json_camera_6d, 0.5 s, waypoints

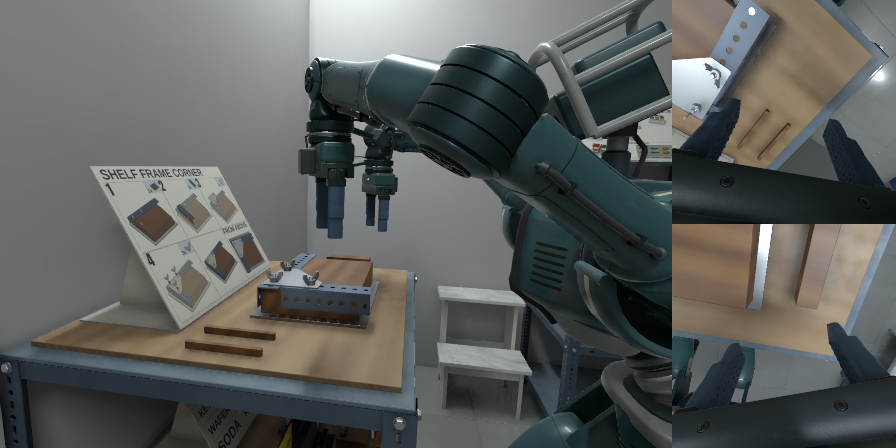R 97 -1 944, -2 99 14, -22 -15 96, 80. L -11 2 594, -2 99 15, 22 15 -96, 80. Base. Camera 1133, 2 -99 -15
{"right": {"position": [0.097, -0.001, 0.944], "rotation": [-0.975, 0.008, -0.224, -0.223, -0.146, 0.964], "gripper": 0.080}, "left": {"position": [-0.011, 0.002, 0.594], "rotation": [0.975, -0.013, 0.222, 0.222, 0.147, -0.964], "gripper": 0.080}, "base": [0.000, 0.000, 0.000]}

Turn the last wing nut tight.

{"done": true}
